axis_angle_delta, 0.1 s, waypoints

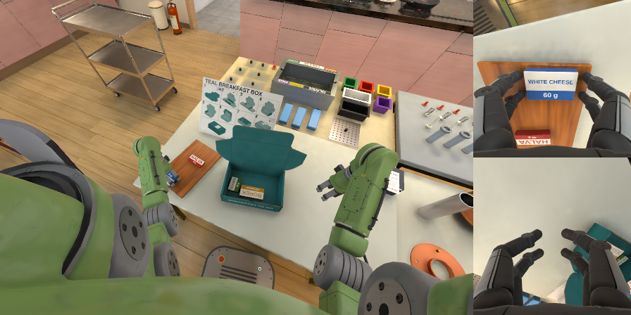R 432 -279 940, 0 9 -100, -51 85 8, 30, tips 18 -23 147, 18 23 146, -18 23 146, -18 -23 146. L 412 427 807, 0 0 -100, 42 91 0, 94, tips 18 55 147, 18 -55 147, -18 -55 147, -18 55 147. Base. Camera 101 15 1613, 52 11 -85, 21 -98 0

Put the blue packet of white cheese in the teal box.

right position: 0.0 0.0 0.0; rotation: -0.29 -0.18 -0.94 0.8; gripper: 3.0; thumb: 0.0 0.0 0.0; index: 0.0 0.0 0.0; middle: 0.0 0.0 0.0; ring: 0.0 0.0 0.0
left position: 0.0 0.0 0.0; rotation: -0.32 0.61 0.73 0.4; gripper: 8.8; thumb: 0.0 -0.5 0.0; index: 0.0 0.3 0.0; middle: 0.0 0.3 0.0; ring: 0.0 -0.4 0.0
base: 0.0 0.0 0.0
